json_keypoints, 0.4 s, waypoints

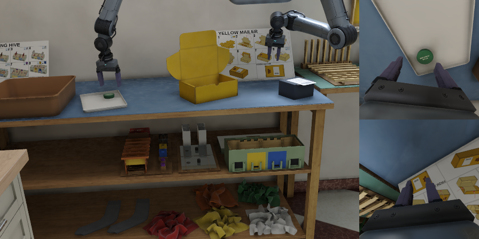R 256 -120 998, 31 -1 -95, 28 96 9, 34. L 45 715 939, 15 -2 -99, 20 98 1, 82. Base. Camera -1735 262 1392, 94 6 -34, 5 -100 -5
{"right": {"points": [219.3, -119.7, 1112.1, 248.7, -146.3, 995.6, 263.9, -94.4, 1000.3]}, "left": {"points": [27.6, 716.8, 1057.9, 55.4, 765.0, 939.9, 34.8, 664.6, 938.5]}, "base": [0.0, 0.0, 0.000]}

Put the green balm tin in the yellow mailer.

{"right": {"points": [219.3, -119.9, 1112.4, 248.7, -146.5, 995.9, 263.9, -94.7, 1000.5]}, "left": {"points": [34.6, 735.6, 1054.1, 63.6, 782.7, 936.0, 46.0, 681.8, 935.8]}, "base": [-0.1, 0.0, 0.000]}
